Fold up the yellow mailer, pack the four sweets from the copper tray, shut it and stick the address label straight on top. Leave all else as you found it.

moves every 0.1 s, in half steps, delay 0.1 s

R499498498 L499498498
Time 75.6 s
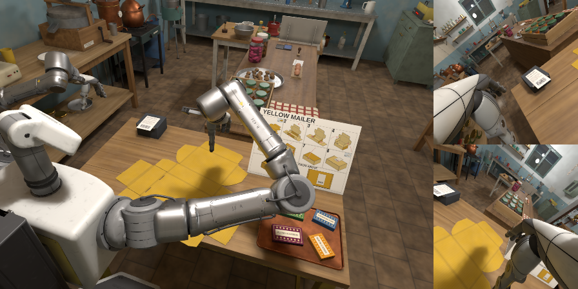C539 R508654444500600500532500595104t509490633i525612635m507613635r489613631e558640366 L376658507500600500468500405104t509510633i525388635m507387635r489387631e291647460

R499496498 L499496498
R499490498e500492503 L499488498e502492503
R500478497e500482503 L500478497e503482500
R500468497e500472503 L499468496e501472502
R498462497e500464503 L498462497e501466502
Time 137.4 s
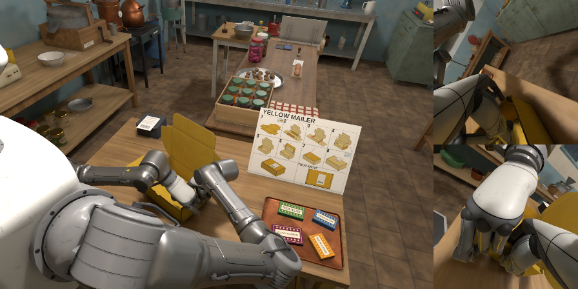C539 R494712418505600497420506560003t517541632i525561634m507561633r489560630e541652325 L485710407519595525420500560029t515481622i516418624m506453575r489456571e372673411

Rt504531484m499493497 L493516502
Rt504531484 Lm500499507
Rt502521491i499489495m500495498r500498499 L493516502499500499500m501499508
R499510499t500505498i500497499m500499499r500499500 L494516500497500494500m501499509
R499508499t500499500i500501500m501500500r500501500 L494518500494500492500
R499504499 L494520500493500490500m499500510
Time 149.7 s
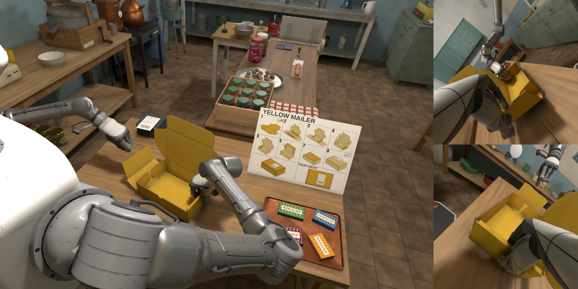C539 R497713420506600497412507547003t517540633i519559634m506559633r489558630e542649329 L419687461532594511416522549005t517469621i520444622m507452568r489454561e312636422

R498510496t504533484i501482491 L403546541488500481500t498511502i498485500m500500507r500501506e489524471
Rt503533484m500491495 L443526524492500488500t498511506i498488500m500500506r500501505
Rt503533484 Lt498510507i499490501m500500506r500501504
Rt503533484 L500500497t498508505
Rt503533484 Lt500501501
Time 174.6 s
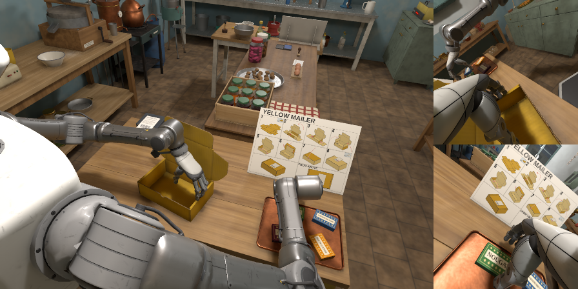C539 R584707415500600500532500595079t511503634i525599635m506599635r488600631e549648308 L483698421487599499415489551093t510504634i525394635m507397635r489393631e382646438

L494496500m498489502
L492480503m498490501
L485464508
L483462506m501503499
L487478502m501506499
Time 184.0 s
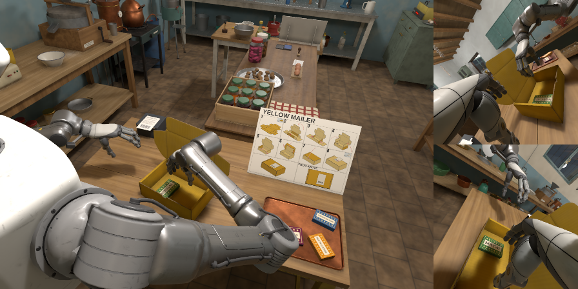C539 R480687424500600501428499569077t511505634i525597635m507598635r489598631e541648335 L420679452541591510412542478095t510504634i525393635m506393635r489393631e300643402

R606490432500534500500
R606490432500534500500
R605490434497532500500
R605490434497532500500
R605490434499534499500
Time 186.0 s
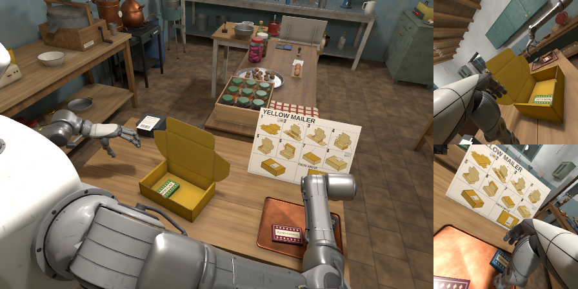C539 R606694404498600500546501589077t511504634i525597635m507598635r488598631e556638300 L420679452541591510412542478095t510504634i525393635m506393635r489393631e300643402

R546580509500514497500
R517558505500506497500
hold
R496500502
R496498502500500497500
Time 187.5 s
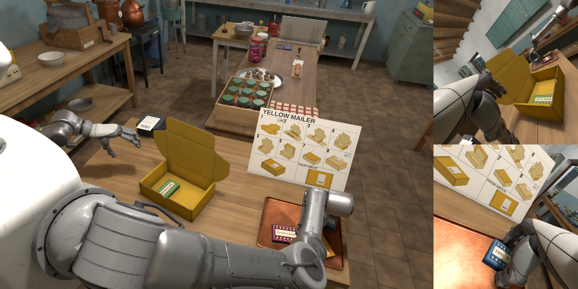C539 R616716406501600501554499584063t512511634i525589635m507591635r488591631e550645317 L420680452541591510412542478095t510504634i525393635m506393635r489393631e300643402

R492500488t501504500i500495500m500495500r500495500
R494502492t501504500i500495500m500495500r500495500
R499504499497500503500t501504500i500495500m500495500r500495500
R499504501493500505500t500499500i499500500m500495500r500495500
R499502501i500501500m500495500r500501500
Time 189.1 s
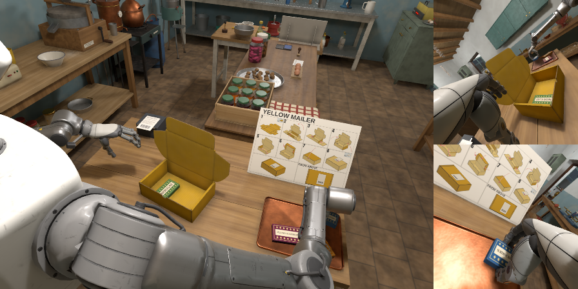C539 R613707405500600500553500585050t513516634i525581635m507583635r489583631e552644311 L420679452541591510412542478095t510504634i525393635m506393635r489393631e300643402

R405418502500472500500t500515498r500498500
R385450492499468501500t500515498
R375472480500466503500t500515498e506490440
R372482474500464503500t500515498
R369484474500464503500t500515498m500496500
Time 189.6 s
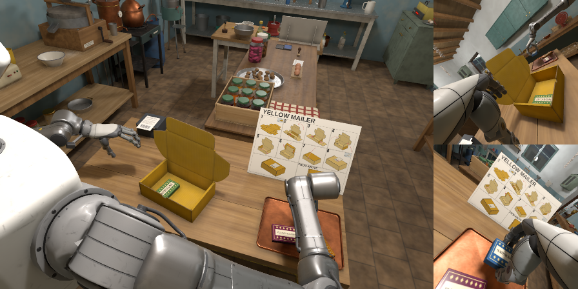C539 R585691403501600500528499596050t513516634i525581635m507583635r489583631e555640295 L420679452541591510412542478095t510504634i525393635m506393635r489393631e300643402

R370484475499464504500t500515498
R370482475497464503500t500515498
R369482477499464501500t500515498
R370484475500462503500t500515498
R369484477500462503500t500515498i500492499
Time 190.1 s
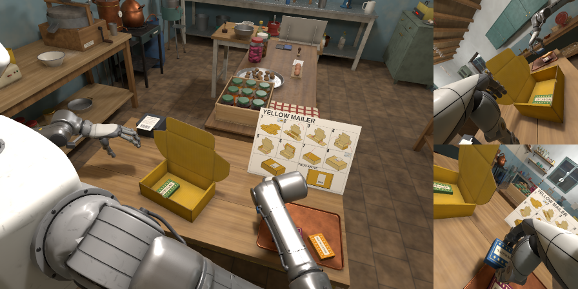C539 R550686397501600500495500600050t513516634i525582635m507583636r489583631e555639284 L420679452541591510412542478095t510504634i525393635m506393635r489393631e300643402

R368488484499464501500t500515498
R372494509499464501500t500515498
R377502536499462504500t500515498
R385510557499462504500t500515498
R388514568500464503500t500515498
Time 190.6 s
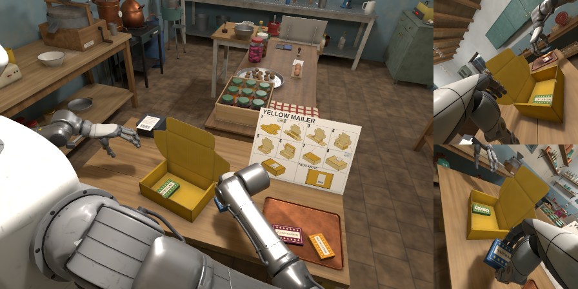C539 R516685399500600500461500592050t513516634i525582635m507583636r489583631e553642291 L420679452541591510412542478095t510504634i525393635m506393635r489393631e300643402

R390514570500464500500t500515498
R390512570501464501500t499515498
R390512570501466501500t499515498
R391512568501466501500t499515498
R392512569501464501500t499515498
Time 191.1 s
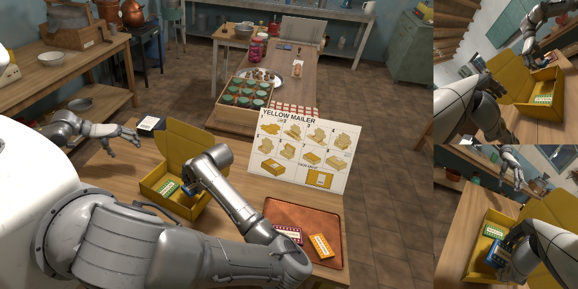C539 R486690419500600499433501574050t513516634i525582635m507583636r489583631e545649322 L420680452541591510412542478095t510504634i525393635m506393635r489393631e300643402

R394516568501466501500t499515498r501497499
R403534561501470501500t499515498
R420554551503474500500t499515498
R454572529503484500500t499515498r500498500
R485580508t499515498
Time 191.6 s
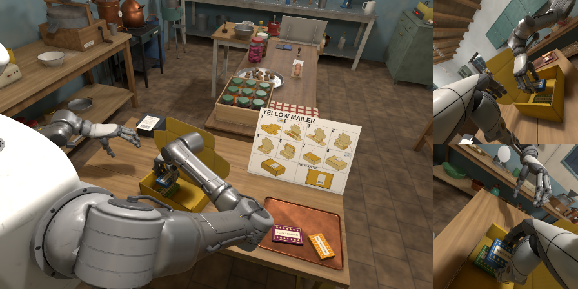C539 R460700436501600499414501552050t513516634i525581635m507583636r489583631e529650349 L420680452541591510412542478095t510504634i525393635m506393635r489393631e300643402

R501566496t499515498
R504544496t499515498
R503522497t499515498
R500506497t499515498
Rt499515498
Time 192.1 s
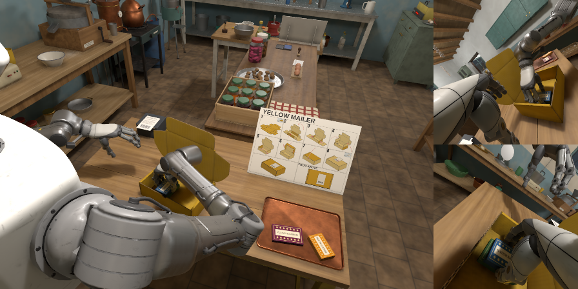C539 R460713436500600500414500551050t513516634i525581635m507583636r489583631e523655349 L420679452541591510412542478095t510504634i525393635m506393635r489393631e300643401

Rt499515498
Rt499511499i499494499m500497499
Rt500504500i500498500m500499500r500499500
R501500499t500499500i500501500m500501500r500501500
R501496499
R501484496i500501500m500501500r500502500
R501452496t500500499i500501500m500501500
R503418497t500498500i500503500m500503500r500503500
R509396490500502500500t499494500i500508500m500507500r500507500
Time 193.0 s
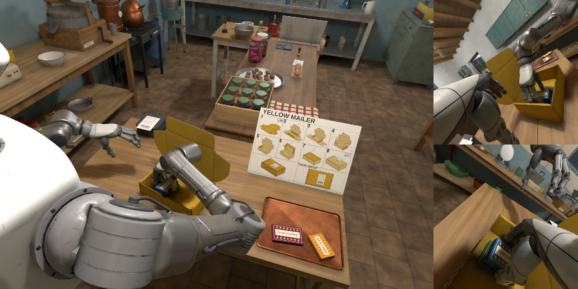C539 R460709436500600500414500551054t513514634i525583636m507584636r489585631e525653349 L420680452541591510412542478095t510504634i525393635m506393635r489393631e300643402

R522392479499508501500t499492500i500511500m500510500r500509500
R552424455499518501500t499491500i500511500m500511500r500511500e549488456
R581462430500526500500t498490500i500510500m500511500r500510500
R594482416500530500500t498490500i500510500m500510500r500510500
R598486414499532501500t499495500
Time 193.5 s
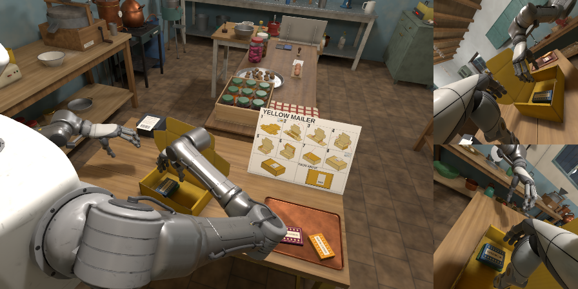C539 R470687427500600501421500562080t511502634i525598636m507598636r489599632e537648340 L420680452541591510412542478095t510504634i525393635m506393635r489393631e300643402

R597488415497532500500
R596490417497532500500
R596490420499534499500
R599490420499534499500
R605496431499532501500
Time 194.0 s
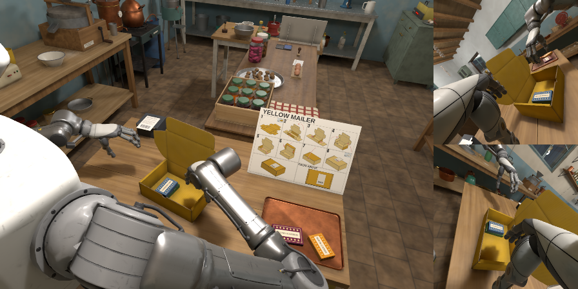C539 R497683405500600501444499583091t510497634i525605636m507605636r489605632e550646307 L420680452541591510412542478095t510504634i525393635m506393635r489393631e300643402

R614506444500532500500
R619514463499534499500
R619520480499534499500e502484448
R621524487499532499500e500488462
R621524489499530499500e500490470
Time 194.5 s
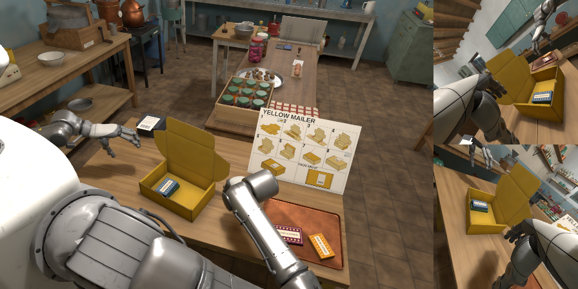C539 R528685393499600500472500596091t510497634i525605636m507605636r489605632e555639283 L420679452541591510412542478095t510504634i525393635m506393635r489393631e300643402

R623524488500532497500
R620524488500532497500
R621524489501532499500
R616530490501530499500
R585560491500522497500
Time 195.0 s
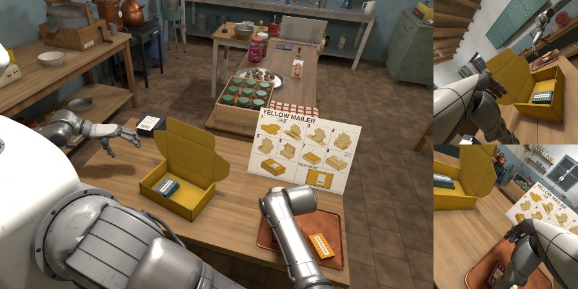C539 R562692390499600500502500600091t510497634i525605636m507605636r489605631e555636277 L420679452541591510412542478095t510504634i525393635m506393635r489393631e300643402

R549584494500514497500
R520562496
R503522500
hold
hold
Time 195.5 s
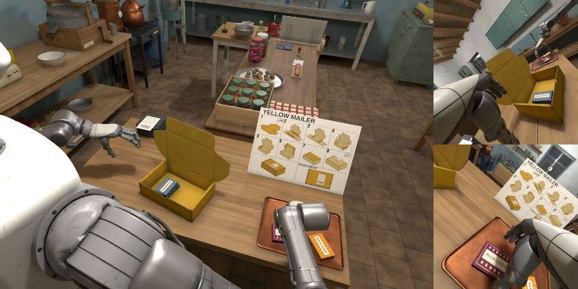C539 R575706389500600500514500599091t510497634i525605636m507605636r489605631e552642279 L420679452541591510412542478095t510504634i525393635m506393635r489393631e300643402

R500524500t500501500i500499500m500499500r500499500
R501548501t501505500i500496500m500496500r500496500
R500548500
R499532499t501504500i500496500m500496500r500496500
R499520499t501504500i500496500m500495500r499496500
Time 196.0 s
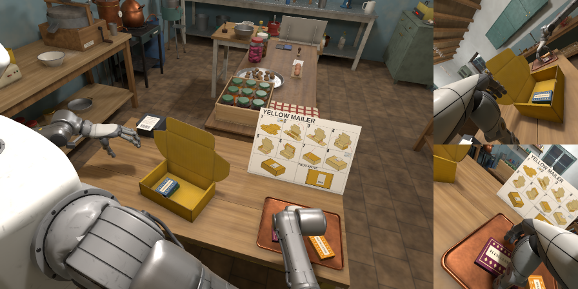C539 R575714389500600500513500599084t511501634i525601636m507601636r489602631e550646281 L420679452541591510412542478095t510504634i525393635m506393635r489393631e300643402

R499510499t501504500i500496500r499496500
R499504499t501504500i500496500m500495500r500495500
Rt501505500i500496500m500495500r500495500
Rt501505500i500496500m500495500r500495500
Rt501505500i500496500m500495500r500495500
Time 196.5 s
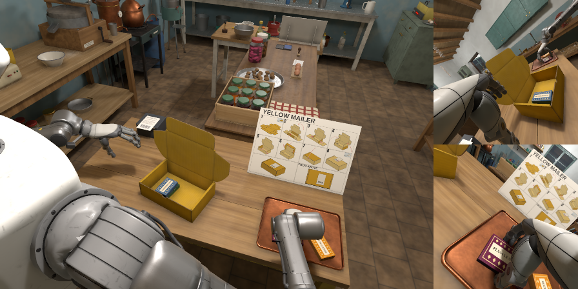C539 R575717389500600500514500599071t512507634i525595636m507594636r489595631e549647282 L420679452541591510412542478095t510504634i525393635m506393635r489393631e300643402

R499498499t500499500i500496500m500500499r500495500
Rt500501500i500501500m500499500r501500500
Rt500508500i500499500m500498500r500500499
Rt501514500i499495500m500496500r500498500
R499496499t501516499i499492499m500495499
R499486499t500514499i499492500
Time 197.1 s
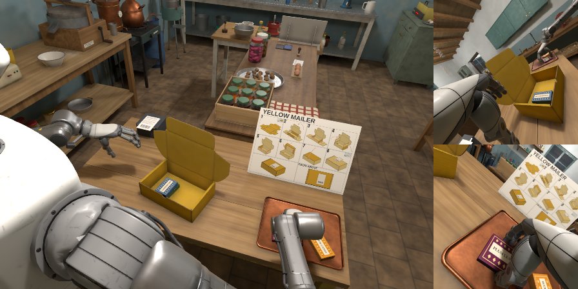C539 R575717389500600500514500599066t512510634i525592636m507592636r489592631e549648282 L420679452541591510412542478095t510504634i525393635m506393635r489393631e300643402

R497470500t500515499m500494499
R489430503500496500500t500515499
R473396508500492500500t500515499
R441396517500480500500t500515499
R409418525499470501500t500515499
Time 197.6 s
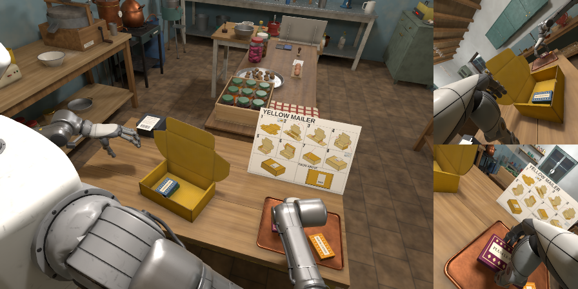C539 R572704390501600500511500599065t512510634i525591636m507591635r489591632e552641280 L420679452541591510412542478095t510504634i525393635m506393635r489393631e300643402

R388446527499464501500t500515499
R378468526499460501500t500515499
R374476525500458503500t500515499
R374478525500458503500t500515499
R372478524500458503500t500515499
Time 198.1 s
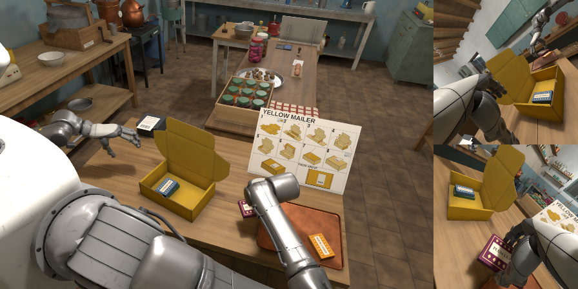C539 R540690398501600500473500596065t512510634i525591636m507591635r489591632e556638286 L420679452541591510412542478095t510504634i525393635m506393635r489393631e300643402

R371478525501456501500t499515499
R372480526501456501500t499515499
R374484531499458501500t499515499
R380498542499460501500t499515499
R386512556501460501500t499515499
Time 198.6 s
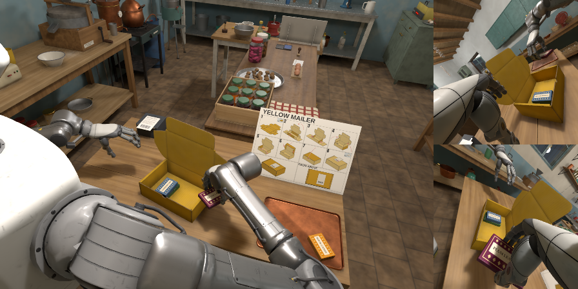C539 R506685406501600500438501578065t512510634i525591636m507591635r489591632e554641304 L420679452541591510412542478095t510504634i525393635m506393635r489393631e300643402

R395526566501460501500t499515499
R408540570501462501500t499515499
R427566558500470503500t499515499i500493500
R449588540501480501500t499515499
R475594518503490500500t499515499
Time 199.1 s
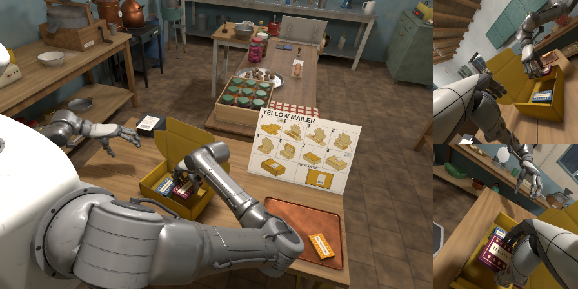C539 R481699423500600499416501554065t512510634i525591636m507591635r489591632e543647332 L420680453541591510412542478095t510504634i525393635m506393635r489393631e300643402

R494588503t498515498
R501568496t498515498i500493499
R504544496t498515499
R501522496t498515499
R500506497t498515499
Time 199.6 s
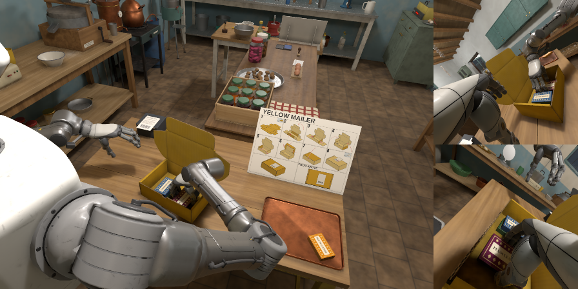C539 R479717425500600500414500551065t512510634i525591635m507591635r489591632e535654334 L420679452541591510412542478095t510504634i525393635m506393635r489393631e300643401

Rt498515499
Rt498515499
Rt498515499
Rt498515499
R503498497t498515499
R504498496t498515499
Rt498515499
Rt498515499
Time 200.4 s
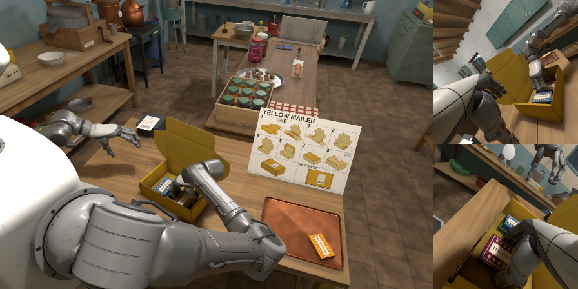C539 R479718425500600500414500551065t512510634i525591635m507591635r489591632e535655334 L420680452541591510412542478095t510504634i525393635m506393635r489393631e300643402

Rt498515499
Rt498515499
Rt499508500i500497500m500497500r500499500
Rt500501500i500499500m500499500r500500501
R500494497t500499500i500501500m500501500r500501500
R500490497i500501500
R501460499i500501500m500501500r500501499
R501412499t500499500i500501500m500502500r500502500
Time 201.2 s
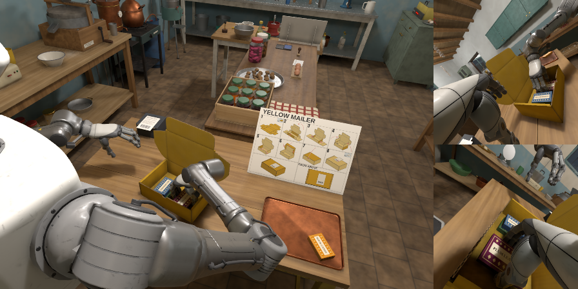C539 R479717425500600500414500551068t512508634i525592635m507592635r489592632e535655334 L420680452541591510412542478095t510504634i525393635m506393635r489393631e300643402

R503382494499502501500t499496500i500505500m500505500r500505500
R509374487499506501500
R528392466500518500500t500498500
R556422440500536500500
R578450425499550501500i499500500e538498397
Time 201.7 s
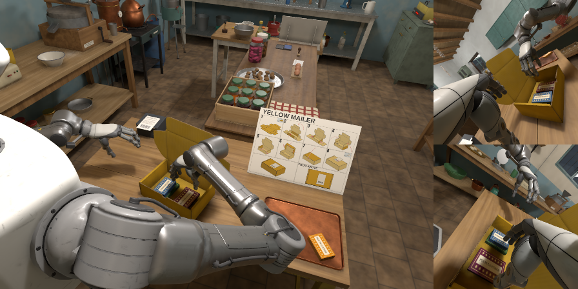C539 R482689422500600501418500557076t511505634i525597635m507597635r489597631e545645332 L420680452541591510412542478095t510504634i525393635m506393635r489393631e300643402

R592468427499556501500e528502387
R602486439497558500500e520502393
R609502453499558499500
R612512462499560499500
R613516466500560500500
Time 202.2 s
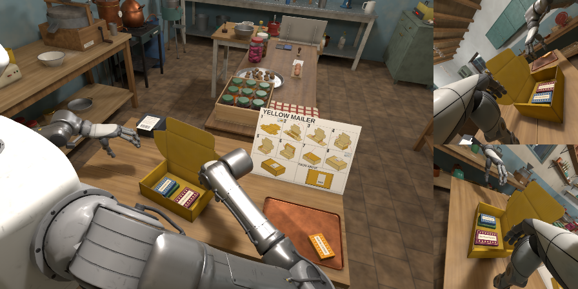C539 R507681405500600500457500590076t511505634i525597635m507597635r489597631e552645303 L420679452541591510412542478095t510504634i525393635m506393635r489393631e300643402

R613516466500560500500
R615516464499560499500
R616516466500560497500
R615518467500560497500
R613518466499560499500
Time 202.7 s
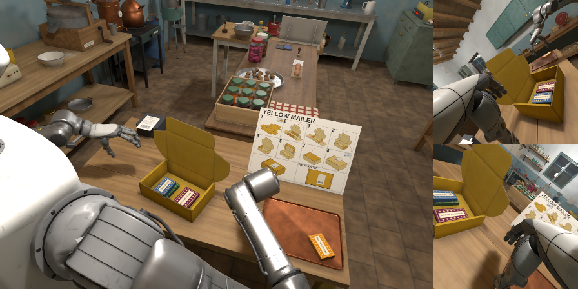C539 R538685396499600500512500599076t511505634i525597635m507597635r489597631e550647284 L420679452541591510412542478095t510504634i525393635m506393635r489393631e300643402

R613516466499560499500
R613516466500560497500
R613518466500562497500
R613516466500562497500
R612516467500560497500
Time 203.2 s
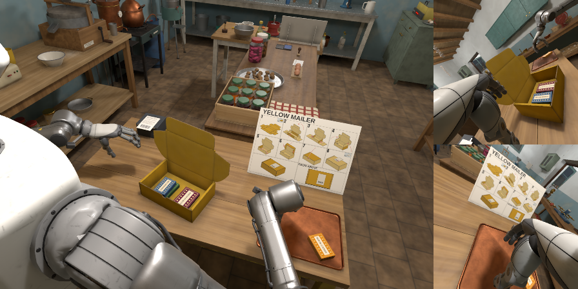C539 R569690388499600500564500577076t511505634i525597635m507597635r489597631e546651280 L420679452541591510412542478095t510504634i525393635m506393635r489393631e300643402

R613516466497560497500
R613518466497560497500
R597538472500552497500
R563574479500536497500e487520532
R533574487500518497500e485518522
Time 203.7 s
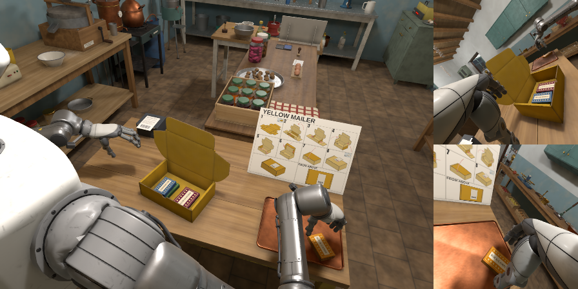C539 R599696380499600500594501533076t511505634i525597635m507597635r489597631e544655288 L420679452541591510412542478095t510504634i525393635m506393635r489393631e300643402

R512540492500508497500
hold
R498500496499500499500
hold
hold
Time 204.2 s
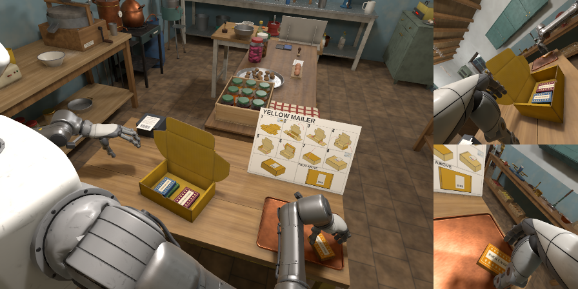C539 R604706378500600500597500525076t511505634i525597635m507597635r489597631e542657290 L420679452541591510412542478095t510504634i525393635m506393635r489393631e300643402

R501524499t501504500i500496500m499496500r500497500
R504546498t501505500i500494500m499495500r500495500
R503546497t501505500m500495500
R500534497t501505500i500495500m500495500r500495500
R498522496t501505500i500495500m500495500r500495500
